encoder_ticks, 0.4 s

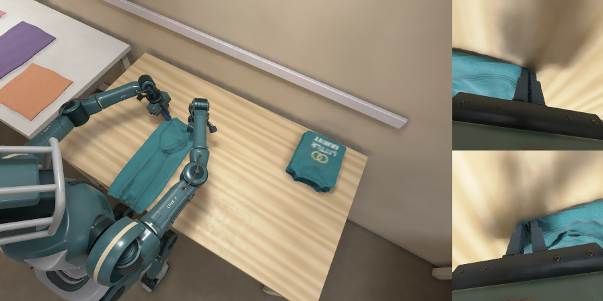R joints 79 8 -73 41 -101 93 121, 603 -93 816, -9 10 -99, -100 -1 9, 13. L joints 77 15 -74 50 -92 81 123, 610 77 818, 0 -32 -95, 100 1 0, 3. Torso joints 298. Base. Camera 111 -487 1844, 42 20 -89, 49 -87 3
2949,2138,1213,2513,901,3104,3425,13,2928,2220,1206,2620,1002,2975,3444,3,298,0,0,2048

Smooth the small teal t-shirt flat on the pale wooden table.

2940,2155,1211,2552,900,3108,3446,8,2928,2218,1205,2615,1002,2975,3441,0,297,0,0,2048
